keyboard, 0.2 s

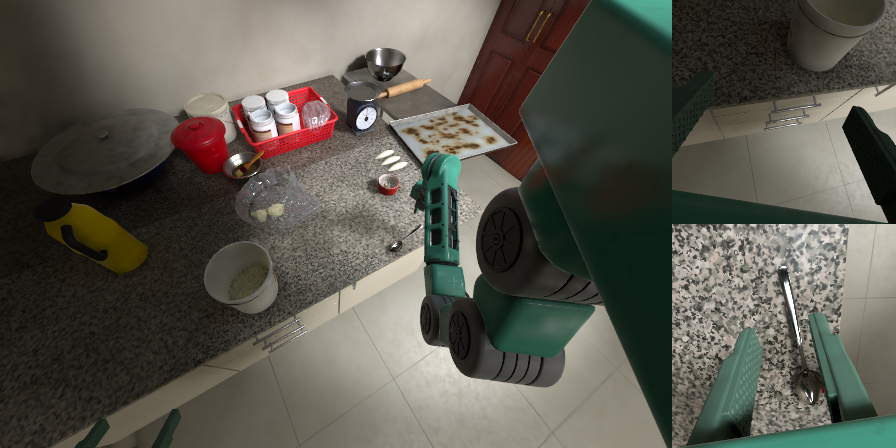R 305 694 506, 10 99 10, 66 1 -75, 37. L -324 508 -52, -9 62 78, 99 0 11, 104. Base. Head -80 56. Camera 792, 0 83 56, 100 0 0

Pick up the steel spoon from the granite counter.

R> d1 s4 e1
